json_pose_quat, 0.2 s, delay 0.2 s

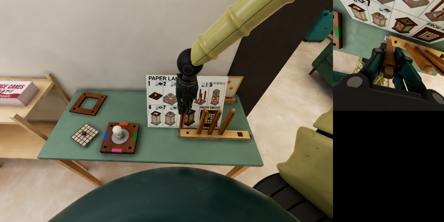R 512 -202 234, 0 0 -100, -28 -96 0, 19. Base. Head -15 52. Camera 123 -20 745, 60 -16 -78, -25 -97 0
{"arm": {"position": [0.512, -0.202, 0.234], "rotation": [0.000, 0.990, -0.143, 0.000], "gripper": 0.019}, "base": [0.000, 0.000, 0.000], "head": [-0.257, 0.901]}

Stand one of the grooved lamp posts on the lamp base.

{"arm": {"position": [0.545, -0.114, 0.245], "rotation": [-0.002, 0.990, -0.143, -0.002], "gripper": 0.000}}
